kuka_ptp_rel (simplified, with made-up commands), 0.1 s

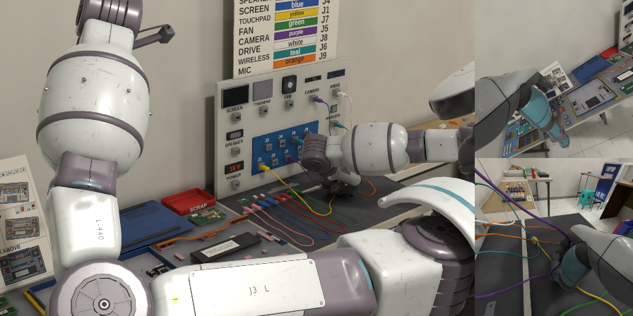R joints 107 43 -90 74 46 -100 165, 876 -474 1, 42 -21 -88, -53 -84 -6, 0, tips 24 50 133, 28 64 136, 9 56 79. L joints 129 77 -55 110 86 -98 30, 608 460 483, 0 0 -100, -100 0 0, 119, tips 21 14 152, 30 -130 154, 6 -130 154. Torso joints 380. Base. Camera -397 959 887, 72 -58 -38, -63 -78 1

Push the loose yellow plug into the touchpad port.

R: PTP_REL {A1 -0.11, A2 -0.07, A3 0.21, A4 0.83, A5 0.00, A6 -0.68, A7 0.59}
R: GRIP(0.1)
